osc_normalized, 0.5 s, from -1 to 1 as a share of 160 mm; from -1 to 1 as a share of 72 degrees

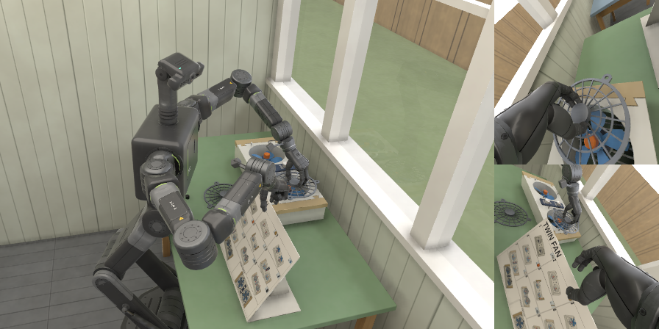R 364 -143 1118, 0 0 -100, 50 86 0, 42, tips 15 19 124, 24 75 126, 6 76 125, -10 40 66, -22 39 60. L 468 232 965, 0 0 -100, -83 56 -1, 38, tips 15 -20 124, 24 -72 125, 6 -73 125, -10 -43 56, -22 -41 51. Base. Camera 340 -1293 2006, -4 84 -54, 99 9 6

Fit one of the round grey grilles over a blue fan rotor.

[-0.005, 0.003, 0.002, 0.000, 0.000, 0.000, 0.13, 0.000, 0.000, 0.000, 0.000, 0.000, 0.000, 0.000, 0.000, 0.000, 0.000, 0.000, 0.000, 0.000, 0.000, 0.000, -0.111, 0.257, -0.122, -0.004, -0.004, 0.019, 0.52, 0.000, 0.000, 0.000, 0.000, 0.000, 0.000, 0.000, 0.000, 0.000, 0.000, 0.000, 0.000, 0.000, 0.000, 0.000, 0.000, 0.000, 0.000]
